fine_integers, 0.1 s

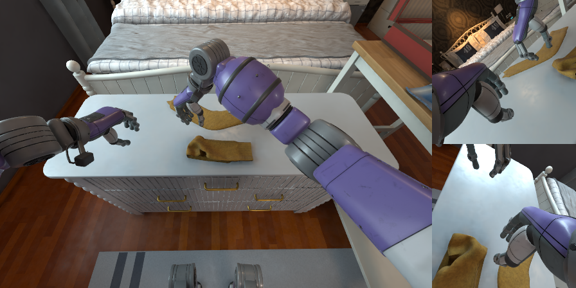R 563 72 240, -8 -21 -97, 40 89 -22, 35, tips 15 22 125, 21 72 125, 4 72 125, -12 72 122. L 496 253 258, 24 -9 -97, -91 32 -26, 31, tips 15 -24 124, 21 -70 125, 4 -70 125, -12 -71 122. Base. Head 0 56. Camera 196 0 652, 56 0 -83, 0 -100 0
56276,7195,24046,-6441,-30151,3441,3521,1516,2151,12470,2070,7166,12489,368,7177,12545,-1245,7229,12159,49594,25263,25819,-17267,24282,-3222,3144,1515,-2389,12427,2092,-7024,12526,413,-7042,12516,-1237,-7067,12166,0,0,0,1,9759

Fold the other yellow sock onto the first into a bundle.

60395,5223,23820,-7314,-30342,1668,3529,1528,2159,12471,2070,7156,12489,369,7171,12548,-1243,7282,12175,49596,25263,25818,-17268,24282,-3215,3170,1527,-2356,12432,2090,-7083,12542,416,-7096,12521,-1239,-7060,12169,-5,24,0,10,9764
